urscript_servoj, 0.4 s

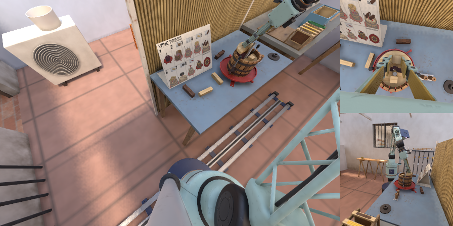R joints -4 39 87 29 47 -82, 928 182 991, 15 36 -92, 92 -39 0, 32. Torso joints 37. Base. Head 31 64. Camera 33 242 1445, 38 23 -90, 51 -86 0
servoj([-0.0700, 0.6782, 1.5215, 0.4999, 0.8205, -1.4243])
rq_move(209)
set_torso([0.037])
set_base([0.000, 0.000, 0.0000])
set_head([0.5387, 1.1130])

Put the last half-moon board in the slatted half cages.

servoj([-0.0584, 0.6790, 1.5403, 0.5098, 0.8090, -1.4523])
rq_move(225)
